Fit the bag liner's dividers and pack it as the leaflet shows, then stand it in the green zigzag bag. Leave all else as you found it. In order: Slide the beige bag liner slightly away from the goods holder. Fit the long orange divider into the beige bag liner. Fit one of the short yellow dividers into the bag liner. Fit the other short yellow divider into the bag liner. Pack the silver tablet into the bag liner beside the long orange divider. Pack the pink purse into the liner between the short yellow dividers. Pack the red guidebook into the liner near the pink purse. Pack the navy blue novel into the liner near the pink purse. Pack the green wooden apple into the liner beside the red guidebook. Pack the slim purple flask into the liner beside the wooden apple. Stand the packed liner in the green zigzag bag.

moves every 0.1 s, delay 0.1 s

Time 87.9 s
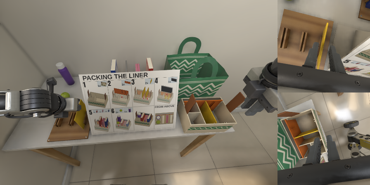C550 R586583299517598499495500400014e629538250 L429620323497589546600500508024e377537265 E500550

L500520500501500500500
L500512500
hold
hold
L500500500500500500476
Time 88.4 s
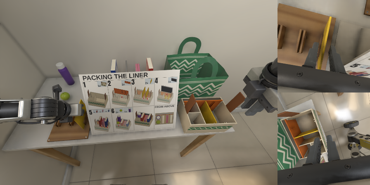C550 R586583299517598499495500400014e629538250 L429625324497588547600499508024e378540267 E500550

hold
hold
hold
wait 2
L499485500
L499470500
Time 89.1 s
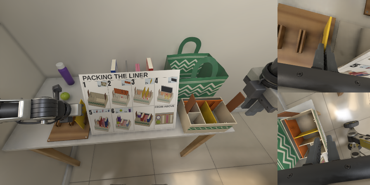C550 R586583299517598499495500400014e629538250 L429625323497588547600499508003e377539266 E500550

L500459500
L500453500
L500448500
Re500500501 L500446500e496485487
L500446500e498486490
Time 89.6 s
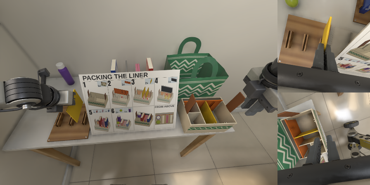C550 R586583299517598499495500400014e629538250 L429600323497588547600499508003e374532257 E500550

L501446500e499486492
L504446501500499500500e501487500
L507446503500497500500e504485509
L513449506499494500500e510478522
L519451508499491500500
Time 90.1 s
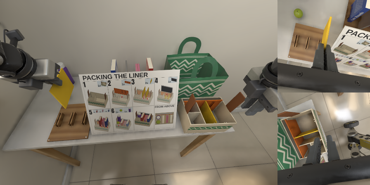C549 R586583299517598499495500400014e629538250 L431571324495588547599499511003e375524259 E500550

L526455510500489501500
L532459512500487501500
L537465514500485500500
L540471515499483500500e545465540
L543480516499482500500
